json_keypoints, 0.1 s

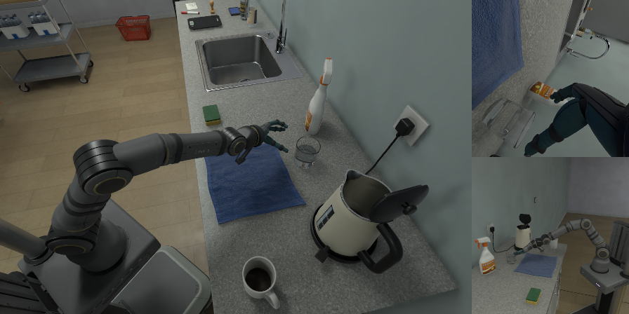R 637 -272 122, 48 -74 -47, 84 55 0, 81, tips 12 -10 103, 18 88 105, 4 89 106. Camera 131 -477 700, 48 39 -78, 60 -80 -4
{"arm": {"points": [579.1, -182.9, 177.9, 595.1, -299.2, 121.9, 679.3, -244.1, 122.0], "thumb": [12.3, -10.0, 103.3], "index": [17.7, 87.6, 104.8], "middle": [3.6, 89.2, 105.5]}}

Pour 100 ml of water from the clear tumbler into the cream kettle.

{"arm": {"points": [579.2, -183.6, 176.5, 595.2, -299.8, 120.3, 679.5, -244.8, 120.5], "thumb": [12.4, -10.5, 103.7], "index": [17.7, 89.1, 104.6], "middle": [3.6, 89.5, 105.5]}}
